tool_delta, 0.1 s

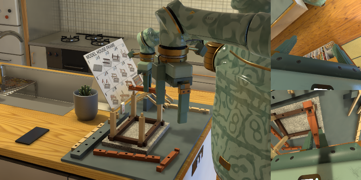R 54 542 1501, 0 100 -1, 39 0 92, 18. L 87 353 837, 0 100 0, 35 0 -94, 110. Base. Camera 732, 0 34 94, 100 -1 0

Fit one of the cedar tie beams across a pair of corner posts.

R500500502500500500482 L500500500 B500500500
